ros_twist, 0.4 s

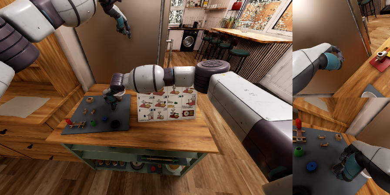R 777 154 76, 0 1 -100, 77 64 0, 46, tips 21 25 153, 30 91 154, 5 91 154. L 983 22 465, 3 5 -100, -88 48 0, 0, tips 45 -95 117, 41 -136 149, 7 -50 80. Base. Head -10 41. Camera 215 -14 592, 75 -13 -65, -17 -99 0

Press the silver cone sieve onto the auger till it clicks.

right_twist: {linear: {x: 0.000, y: 0.000, z: -0.016}, angular: {x: 0.00, y: 0.00, z: 0.00}}
right_gripper: {position: 0.044}
right_thumb: {thumb_x: 0.000, thumb_y: 0.003, thumb_z: 0.000}
right_index: {index_x: 0.000, index_y: -0.003, index_z: 0.000}
right_middle: {middle_x: 0.000, middle_y: -0.005, middle_z: 0.001}
left_twist: {linear: {x: 0.000, y: 0.000, z: 0.000}, angular: {x: 0.00, y: 0.00, z: 0.00}}
left_gripper: {position: 0.000}
left_thumb: {thumb_x: 0.000, thumb_y: 0.000, thumb_z: 0.000}
left_index: {index_x: 0.000, index_y: 0.000, index_z: 0.000}
left_middle: {middle_x: 0.000, middle_y: 0.000, middle_z: 0.000}
cmd_vel: {linear: {x: 0.000, y: 0.000}, angular: {z: 0.000}}
head: {pan: 0.00, tilt: 0.00}
